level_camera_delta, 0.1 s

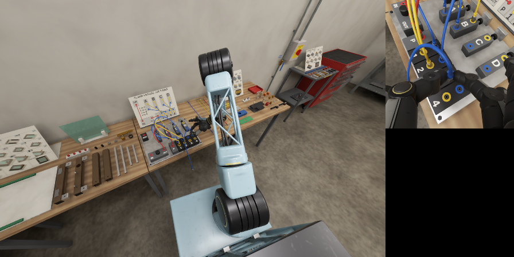R -6 829 700, -71 70 7, 7 -2 100, 6, tips 0 -15 175, 30 100 175, 0 14 177, -30 100 175. Base. Head -17 49. Camera 1835, 0 75 66, 100 0 0

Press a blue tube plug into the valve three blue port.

R479513508501504500494t500521489i500500500m500466481r500500500 B500500500 E501500
